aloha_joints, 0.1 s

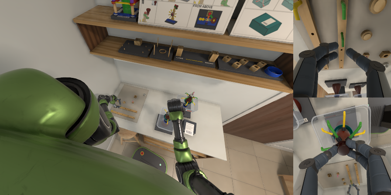R joints -36 8 108 -21 -82 -150, 484 28 294, 0 0 -100, -100 -6 0, 15, tips 0 -16 144, 12 16 146, -12 16 146. L joints 59 12 63 52 -65 115, 409 546 85, 15 -29 -95, 98 13 12, 16, tips 0 17 145, 12 -16 146, -12 -16 146. Torso joints 786. Base. Camera 94 37 1019, 48 26 -83, 48 -88 0
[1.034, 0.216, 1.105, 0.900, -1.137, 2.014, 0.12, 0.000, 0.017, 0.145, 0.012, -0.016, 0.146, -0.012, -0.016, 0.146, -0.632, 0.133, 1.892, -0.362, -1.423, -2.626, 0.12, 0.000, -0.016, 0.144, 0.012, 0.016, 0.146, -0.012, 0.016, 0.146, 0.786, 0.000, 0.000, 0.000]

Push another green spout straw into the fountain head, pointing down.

[1.030, 0.243, 1.034, 0.883, -1.068, 2.064, 0.12, 0.000, 0.017, 0.145, 0.012, -0.016, 0.146, -0.012, -0.016, 0.146, -0.632, 0.132, 1.892, -0.363, -1.419, -2.629, 0.00, 0.000, 0.003, 0.136, 0.012, -0.001, 0.139, -0.012, -0.002, 0.138, 0.786, 0.000, 0.000, 0.000]
